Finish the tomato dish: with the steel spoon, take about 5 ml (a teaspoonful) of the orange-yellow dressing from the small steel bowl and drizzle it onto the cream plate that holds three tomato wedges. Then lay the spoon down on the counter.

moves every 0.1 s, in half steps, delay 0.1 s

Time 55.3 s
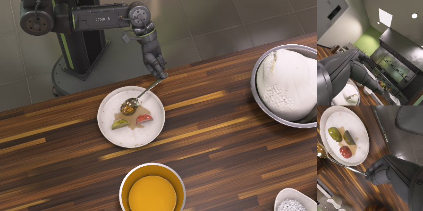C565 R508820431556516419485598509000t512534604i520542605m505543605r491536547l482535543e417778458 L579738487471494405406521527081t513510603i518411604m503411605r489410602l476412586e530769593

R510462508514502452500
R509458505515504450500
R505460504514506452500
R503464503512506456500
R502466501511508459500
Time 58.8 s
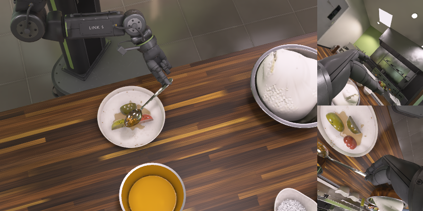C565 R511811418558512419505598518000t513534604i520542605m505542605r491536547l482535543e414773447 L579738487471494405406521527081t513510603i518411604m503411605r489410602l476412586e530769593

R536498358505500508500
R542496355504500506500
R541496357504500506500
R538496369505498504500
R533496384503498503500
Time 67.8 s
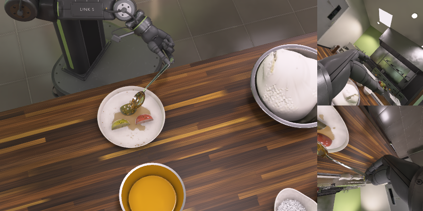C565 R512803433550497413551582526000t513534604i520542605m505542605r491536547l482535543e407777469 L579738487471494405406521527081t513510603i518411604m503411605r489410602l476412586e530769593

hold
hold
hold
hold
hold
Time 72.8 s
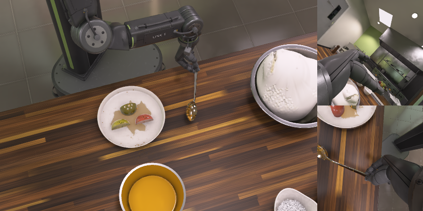C565 R535832443560574468428566518000t513534604i520542605m505542605r491536547l482535543e460765433 L580739487471494404406521527081t513510603i518411604m503411605r489410602l476412586e530769593

R499516502e515492499
R497510501e511492498
hold
hold
hold
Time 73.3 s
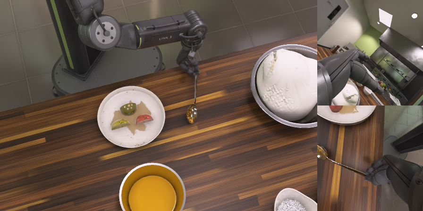C565 R536837443557576469425564519000t513534604i520542605m505543605r491536547l482535543e464763433 L579738487471494405406521527081t513510603i518411604m503411605r489410602l476412586e529769593

hold
R499498502t505535479i493477486m498485490
Rt502515495i497491496m499494497e510492495
R500496500t500499500i500501500m500501500
R498494499e511486489
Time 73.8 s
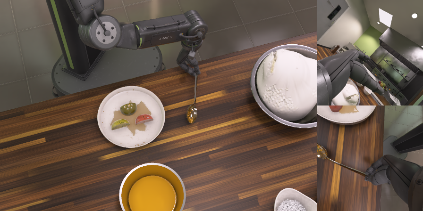C565 R536837443557576469425564519000t513533605i520543605m505543605r491536547l482535543e465762433 L579738487471494405406521527081t513510603i518411604m503411605r489410602l476412586e529769593

R497490501e508486490
R495488502e509486488
R492488504t500498499i500502499m500503499e507486488
R490484505i500503499m500504499r500499501l500499501e504484484
R484472509t500492500i500510499m500510500r500500503e500478478
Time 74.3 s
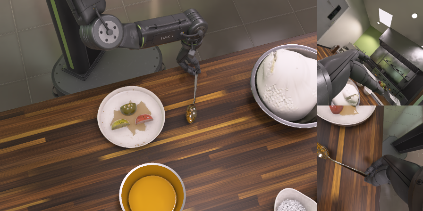C565 R535835443557576469425564519002t513531604i520546605m505545605r491536547l482535543e466759429 L579738487471494405406521527081t513510603i518411604m503411605r489410602l476412586e530769593

R476458512t500496500i500506500m500504501r500500503l501498504e499468470
R466436517t500493500i499508500m500507500r500499502e500450455
R457418522t500497500i500503500m500503500r500497504e503434448
R455408524t500492500i500507500m500509500r500498503e504426448
R457410522t500489500i500511500m500512500r500499503l500500501e508426456
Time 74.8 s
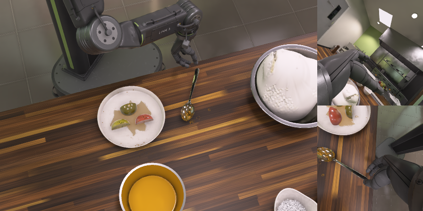C565 R530824446557576469425564518018t513524604i520555605m505554605r491534551l482533546e465751422 L579738487471494405406521527081t513510603i518411604m503411605r489410602l476412586e530769593

R466428517m500510500l500500501e510436467
R476448512r500500502l500500501e512448479
R485472507l500500501e511468489
Rl500500501e508486496
R497496501l500500501
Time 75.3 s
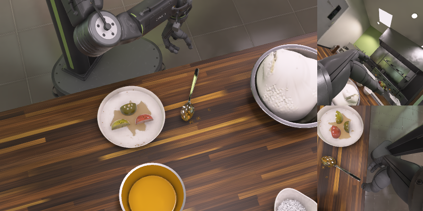C565 R523810450557576469425564518040t513513604i520566605m505566605r492533554l482533548e467738415 L579738487471494405406521527081t513510603i518411604m503411605r489410602l476412586e530769593

Rl501500501
Rr500500501l501500501
hold
Rl500500501
hold
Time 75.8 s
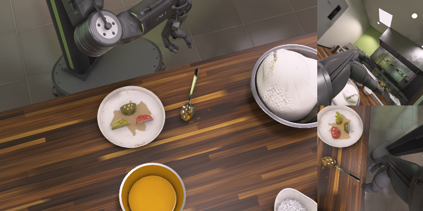C565 R523809450557576469425564519041t513513604i520566605m505566605r492533556l482533549e467737414 L579738487471494405406521527081t513510603i518411604m503411605r489410602l476412586e530769593

hold
hold
hold
hold
hold
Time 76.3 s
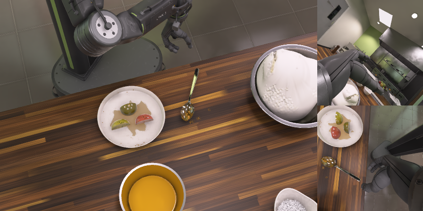C565 R523809450557576469425564519041t513513604i520566605m505566605r492533556l482533550e467737414 L579738487471494405406521527081t513510603i518411604m503411605r489410602l476412586e530769593

hold
hold
hold
hold
hold
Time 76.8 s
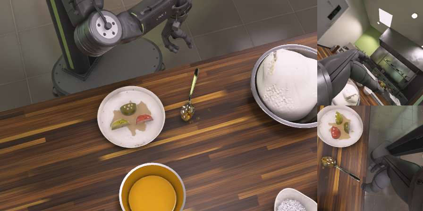C565 R523809450557576469425564519041t513513604i520566605m505566605r492533556l482533550e467737414 L579738487471494405406521527081t513510603i518411604m503411605r489410602l476412586e530769593

done
